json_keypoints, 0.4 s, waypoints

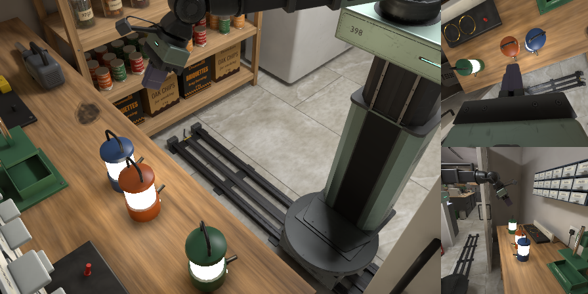R 674 -240 1273, 52 -11 -85, -20 -98 1, 0. Camera 1003 357 1751, -46 -52 -72, -75 67 -1
{"arm": {"points": [611.6, -225.9, 1374.7, 676.2, -229.8, 1273.2, 672.1, -249.4, 1273.3]}}

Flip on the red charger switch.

{"arm": {"points": [670.6, -206.6, 1374.6, 733.9, -208.4, 1272.2, 737.2, -227.8, 1276.6]}}
